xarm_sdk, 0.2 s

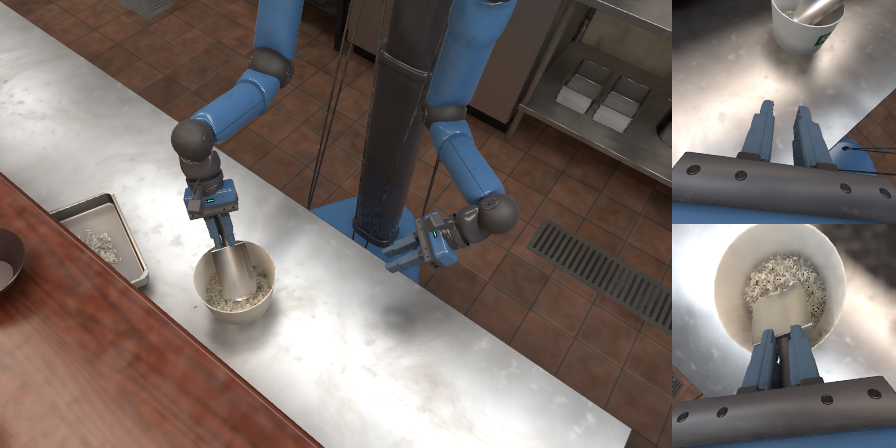R 560 -8 139, 19 39 -90, 76 -64 -12, 16. L 389 290 160, 56 -56 -61, -71 -71 0, 24. Camera 896 478 1037, -47 -31 -83, -61 79 6
right.set_servo_cartesian([559.8, -8.4, 138.7, -172.6, -24.5, 46.9])
right.set_gripper_position(146)
left.set_servo_cartesian([389.2, 289.9, 159.6, 179.8, -52.1, -45.0])
left.set_gripper_position(217)

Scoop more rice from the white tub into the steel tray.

right.set_servo_cartesian([560.8, -6.4, 125.3, -170.7, -31.5, 46.0])
right.set_gripper_position(0)
left.set_servo_cartesian([389.6, 290.4, 159.3, 179.8, -52.1, -45.0])
